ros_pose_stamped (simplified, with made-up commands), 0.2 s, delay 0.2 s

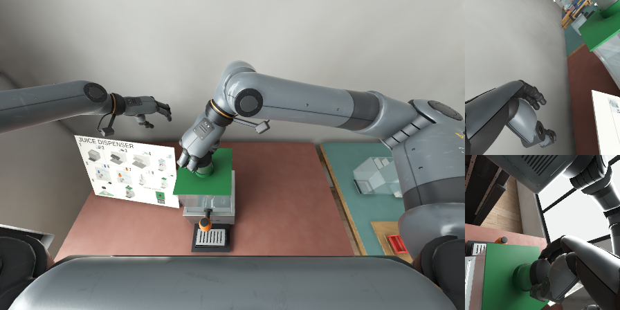R 366 84 381, 20 18 -96, -70 72 -1, 49, tips 15 12 124, 26 77 124, 6 78 124, -14 43 56. L 578 280 322, 33 -6 -94, -45 87 -22, 55, tips 17 -11 124, 27 -82 125, 6 -83 125, -13 -40 66. Base. Head 0 55. Camera 119 -1 748, 58 0 -82, 0 -100 0
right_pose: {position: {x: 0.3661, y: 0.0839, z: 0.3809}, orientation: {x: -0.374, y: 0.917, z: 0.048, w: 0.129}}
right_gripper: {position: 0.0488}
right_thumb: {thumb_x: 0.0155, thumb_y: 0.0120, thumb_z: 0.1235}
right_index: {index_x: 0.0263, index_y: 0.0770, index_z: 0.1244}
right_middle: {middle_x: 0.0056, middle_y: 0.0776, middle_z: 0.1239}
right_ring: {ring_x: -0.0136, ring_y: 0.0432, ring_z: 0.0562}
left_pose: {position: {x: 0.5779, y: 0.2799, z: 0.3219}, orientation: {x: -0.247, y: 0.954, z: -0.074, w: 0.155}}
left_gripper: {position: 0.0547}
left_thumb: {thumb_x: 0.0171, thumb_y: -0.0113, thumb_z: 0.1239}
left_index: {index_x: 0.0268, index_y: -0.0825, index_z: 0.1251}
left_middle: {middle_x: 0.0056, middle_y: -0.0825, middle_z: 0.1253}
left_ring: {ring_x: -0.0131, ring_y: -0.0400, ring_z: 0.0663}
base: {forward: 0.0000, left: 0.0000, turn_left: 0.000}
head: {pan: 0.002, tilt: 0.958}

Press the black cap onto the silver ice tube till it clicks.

right_pose: {position: {x: 0.3677, y: 0.0843, z: 0.3708}, orientation: {x: -0.375, y: 0.918, z: 0.045, w: 0.122}}
right_gripper: {position: 0.0340}
right_thumb: {thumb_x: 0.0209, thumb_y: 0.0516, thumb_z: 0.1135}
right_index: {index_x: 0.0254, index_y: 0.0586, index_z: 0.1208}
right_middle: {middle_x: 0.0056, middle_y: 0.0600, middle_z: 0.1189}
right_ring: {ring_x: -0.0136, ring_y: 0.0432, ring_z: 0.0561}
left_pose: {position: {x: 0.5803, y: 0.2810, z: 0.3206}, orientation: {x: -0.247, y: 0.954, z: -0.074, w: 0.154}}
left_gripper: {position: 0.0550}
left_thumb: {thumb_x: 0.0170, thumb_y: -0.0111, thumb_z: 0.1239}
left_index: {index_x: 0.0264, index_y: -0.0832, index_z: 0.1250}
left_middle: {middle_x: 0.0056, middle_y: -0.0826, middle_z: 0.1252}
left_ring: {ring_x: -0.0133, ring_y: -0.0400, ring_z: 0.0664}
base: {forward: -0.0001, left: 0.0000, turn_left: 0.000}
